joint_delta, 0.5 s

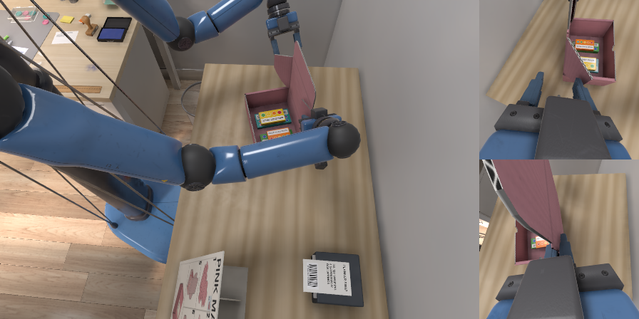R joints -8 33 67 47 -98 -84, 595 20 902, -12 71 -69, 99 16 -1, 8. L joints 25 21 87 49 -107 -95, 563 264 906, 23 -69 -69, -97 -15 -18, 60. Torso joints 659. Base. Camera 430 -447 1591, -4 45 -89, 100 -1 -5

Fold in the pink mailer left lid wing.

R499497502498509503493 L429464551496538560501 B500500500
